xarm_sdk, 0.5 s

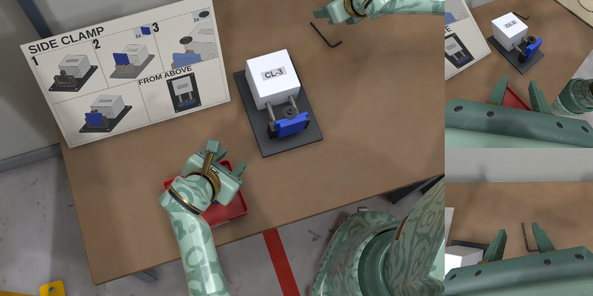R 529 -413 118, 50 -21 -84, -45 -89 -5, 50. L 540 63 182, -9 -71 -70, -99 13 0, 40. Base. Camera 399 356 1273, 15 -27 -95, -88 -48 0
right.set_servo_cartesian([528.7, -413.2, 117.6, -176.7, -32.9, -28.5])
right.set_gripper_position(383)
left.set_servo_cartesian([539.9, 63.1, 181.6, 180.0, -45.3, -97.4])
left.set_gripper_position(311)
base.move(0.0, 0.0, 0.0)

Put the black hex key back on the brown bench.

right.set_servo_cartesian([522.0, -409.6, 159.1, -174.1, -45.2, -29.9])
left.set_servo_cartesian([540.0, 63.1, 181.4, 180.0, -45.3, -97.4])
base.move(0.0, -0.1, 0.0)
